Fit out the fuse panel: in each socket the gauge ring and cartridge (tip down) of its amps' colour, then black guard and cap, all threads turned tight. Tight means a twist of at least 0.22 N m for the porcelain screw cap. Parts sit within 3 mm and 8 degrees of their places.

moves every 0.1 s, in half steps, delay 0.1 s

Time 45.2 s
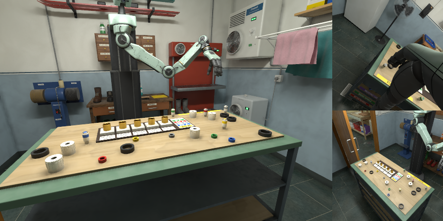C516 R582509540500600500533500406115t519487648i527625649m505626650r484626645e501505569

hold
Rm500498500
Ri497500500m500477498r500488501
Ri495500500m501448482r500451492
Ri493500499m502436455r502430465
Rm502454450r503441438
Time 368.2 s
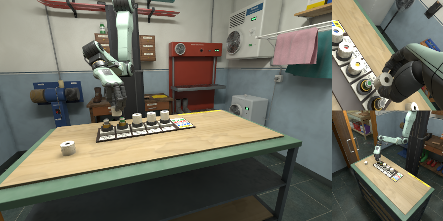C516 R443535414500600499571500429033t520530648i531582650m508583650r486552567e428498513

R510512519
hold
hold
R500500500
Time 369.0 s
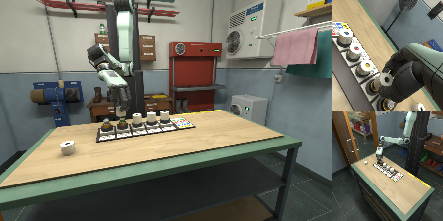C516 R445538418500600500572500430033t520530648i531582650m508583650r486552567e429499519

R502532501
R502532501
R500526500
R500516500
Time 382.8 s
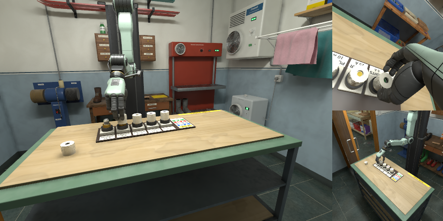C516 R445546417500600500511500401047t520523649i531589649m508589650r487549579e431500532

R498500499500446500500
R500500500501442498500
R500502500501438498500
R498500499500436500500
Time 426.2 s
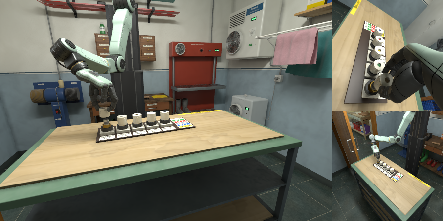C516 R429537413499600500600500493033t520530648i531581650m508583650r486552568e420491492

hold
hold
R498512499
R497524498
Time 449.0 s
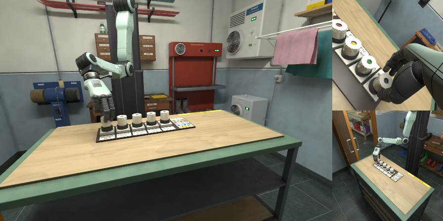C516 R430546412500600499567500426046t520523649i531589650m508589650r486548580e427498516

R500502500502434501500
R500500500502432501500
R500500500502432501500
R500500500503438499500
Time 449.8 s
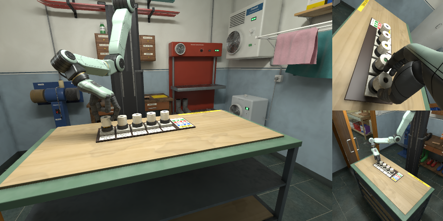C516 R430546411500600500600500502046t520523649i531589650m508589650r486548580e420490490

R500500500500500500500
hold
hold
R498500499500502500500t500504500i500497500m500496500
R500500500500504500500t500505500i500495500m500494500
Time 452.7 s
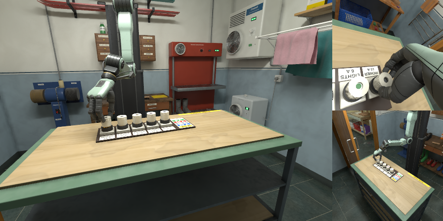C516 R429547412501600500458500409034t519529648i531582649m508581649r486552568e431500527

R504500498501564503500
R502500497502568501500
R502500497502572501500
R502500497502574501500
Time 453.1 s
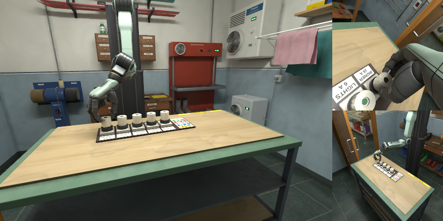C516 R429547412501600500420500441034t519529648i531582649m508581649r486552568e434499518

R502500497502572501500
R501500498502572501500
R501500498502566501500
R500500496503552499500
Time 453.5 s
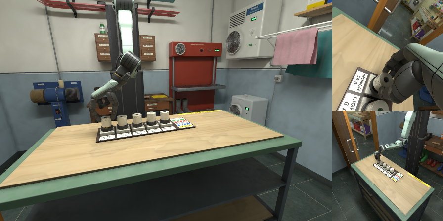C516 R430547412500600499400500492034t519529648i531582649m508581649r486552568e438495502

R499500497503534499500
hold
hold
hold
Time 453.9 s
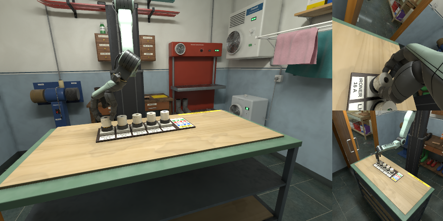C516 R430547412500600500402500519034t519529648i531582649m508581649r486552568e440492494

Rt502510498i499495499m500496499
R499500497500498500500t499500500i500499500m500499500
R501500498500496500500t500499500i500501500m500501500
R501500498500494500500
R501500498500490500500t501500500i500501500m500501500
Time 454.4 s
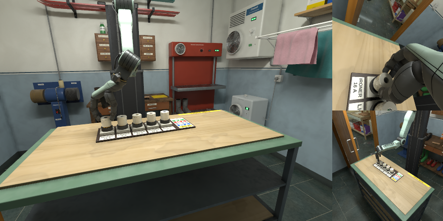C516 R429547412500600500402500518036t519527648i531582650m508582650r486552568e440492494

R501500498500484500500i500501500m500501500
R500500500500464500500t500496500i500505500m500505500
R500500500500444500500i500504500
R499500502500434500500t500498500m500504500r500499501
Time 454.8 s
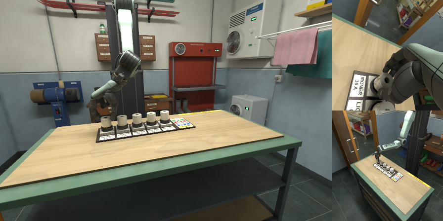C516 R430547411500600500400500502040t519526648i531585650m508584650r486552568e439494499

R501500503500432500500m500502500r500498505
R499500502500432500500i500501500r500497508
R500500500498432499500r500497508
R500500500498434499500r500499506
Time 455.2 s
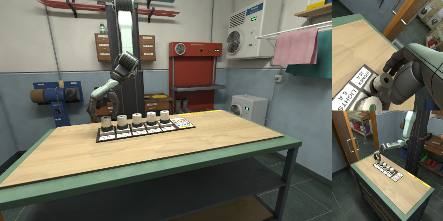C516 R430547412500600501412500452045t519524648i531588650m508589650r486550572e435498513

R500500500498434499500r500500504
R499500502498436499500
R499500502498440499500
R500502500498444499500r500500501
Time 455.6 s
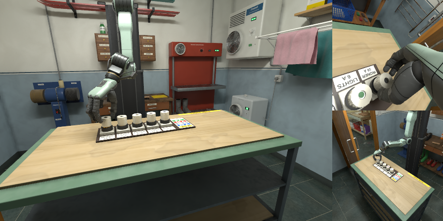C516 R430547412500600501447501415046t519524648i531588650m508589650r486549579e432499524

R498500499498446499500
R498500499500446500500
R500500500500446500500
R500500500500446500500
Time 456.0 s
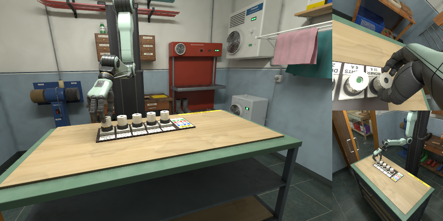C516 R430547412500600500487500401046t519524648i531588650m508589650r486549580e431500527

R500502500500446500500
R500502500500446500500
R499500502500442500500
R498500499501438498500
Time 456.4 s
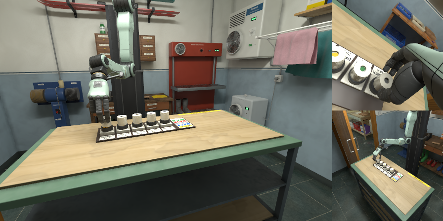C516 R430547412499600500528500404046t519524648i531588650m508589650r486549580e429499524

R498500499501434498500
R500500500500432500500
R500500500500432500500
R500500500503434499500
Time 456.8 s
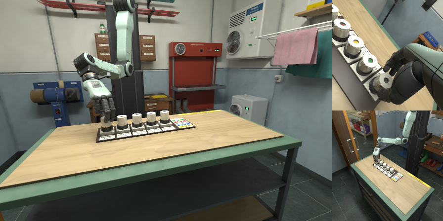C516 R430547412500600499571500430046t519524648i531588650m508589650r486549580e426498513

R500500500502434501500
R500500500502432501500
R500500500502436501500
R500500500502448501500
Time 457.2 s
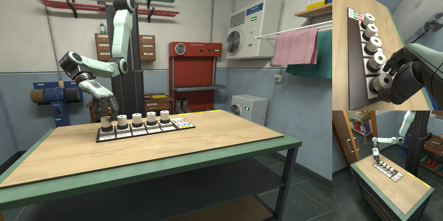C516 R430547412500600499597500474046t519524648i531588650m508589650r486549580e421493498

R500500500503464499500
R500498500503482499500
hold
R499500502
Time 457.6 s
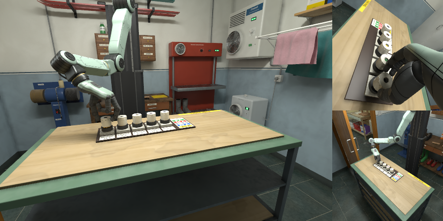C516 R430547412501600500600499503046t519524648i531588650m508589650r486549580e420489489

hold
hold
R501500498499502502500t500501500m500499500
R500500500499504502500t500504500i500497500m500496500
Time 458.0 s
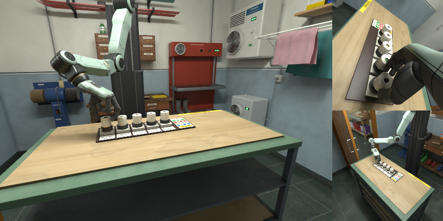C516 R430547412500600500600500503046t519524648i531588650m508589650r486549580e420489489

R500500500500504500500t500505500i500496500
R500500500500504500500m500495500
R500500500500506500500t500504500i500496500m500496500
R500500500500506500500t500498500i500496500m500496500
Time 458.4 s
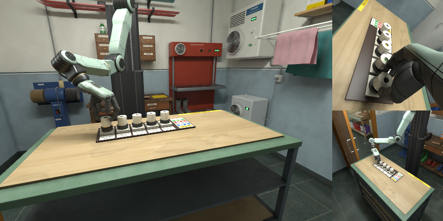C516 R430547412500600500600500500038t519527649i531585650m508584650r486549580e420490490

R502500501500512500500i500499500m500495500
R502500501500524500500t501505500m500499500
R499500502500544500500t501513498i499496499m500496498r500500497
R497500501500562500500t502515497i499495499m500495498r500500496
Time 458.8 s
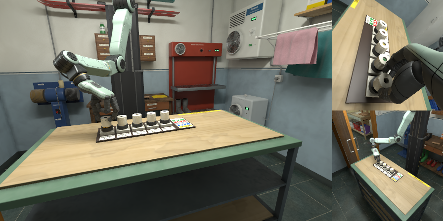C516 R430547412500600500599500489037t519526649i531583650m508581650r486549580e420491493

R501500503498570499500t502515497i499494499m500493498
R502500501498572499500t502515496i499493498m500492497r500500497
R502500501500574500500t502517496i499492498m500491497r500500497
R502500501499572502500r500500497
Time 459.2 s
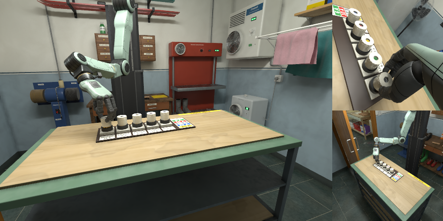C516 R429547412500600500581500442034t518529648i531583650m508582650r486549576e424496508

R502500501499568502500t503517496r500501497
R502500501498564499500r500501497
R503500499497562501500
R504500500499558502500r500501497
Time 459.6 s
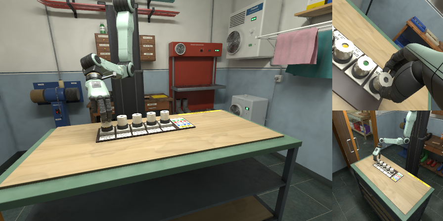C516 R429547412501600501541500409033t518529648i531583649m508581650r486550571e428499521

R503500499500556500500
R503500499500554500500
R503500499499554502500r500501498
R503500499499554502500
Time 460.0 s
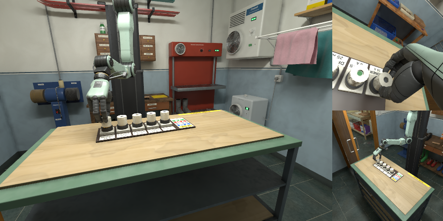C516 R429547412501600501498501400033t519529648i531583649m508581650r486551569e430500527

R503500499499554502500
R504500498500556500500
R504500498500558500500
R502500497502560501500
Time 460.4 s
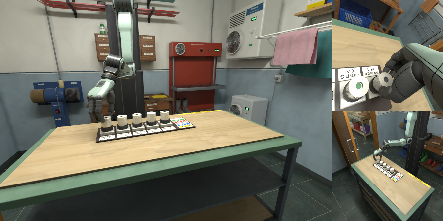C516 R429547412501600500457500409033t518529648i531582649m508581650r486551567e431499527

R502500497502564501500
R502500497502570501500
R502500497502572501500
R502500497502574501500
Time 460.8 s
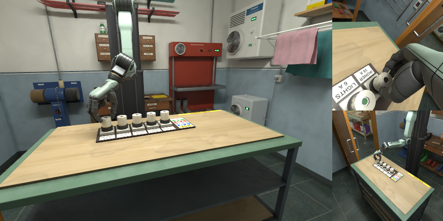C516 R429547412501600500420500440033t518529648i531582649m508581649r486551567e434499518

R502498497502574501500
R502498497502572501500
R502500497502564501500
R500498496502552501500
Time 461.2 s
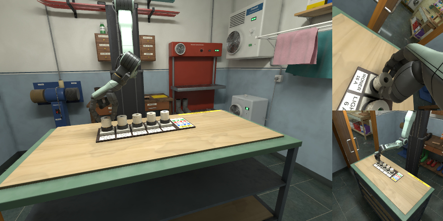C516 R430548412500600499400500492033t518529648i531582649m508581650r486551567e438495502

R499498497500534500500
R499498497500516500500
hold
hold
